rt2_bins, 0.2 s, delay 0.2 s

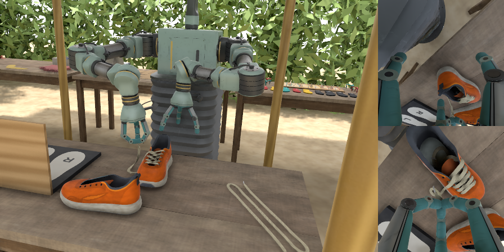R 492 -82 113, -9 11 -99, 95 29 -5, 0, tips 0 -7 134, 6 4 135, -6 4 135. L 306 26 127, 6 -5 -100, 22 97 -4, 142, tips 0 82 146, 71 -41 147, -71 -41 147. Base. Camera 1478 313 535, -93 -19 -32, -22 97 5

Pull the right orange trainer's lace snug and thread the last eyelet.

0 128 133 129 136 125 178 255 128 128 128 128 128 128 128 128 128 128 128 128 128 128 128 0 128 128 128 128 128 128 128 128 128 128 128 128
